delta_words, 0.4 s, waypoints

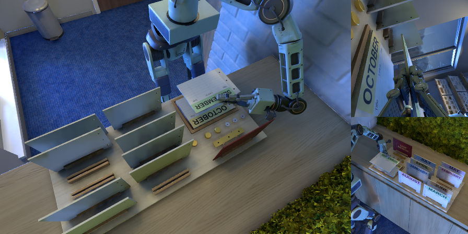R 194 585 412, -100 0 7, 0 -100 0, 3. Base. Camera 687, 2 87 49, 100 -3 0

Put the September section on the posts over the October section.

R left 4 down 5 near 26 tipaway 0 close 3 B500500500
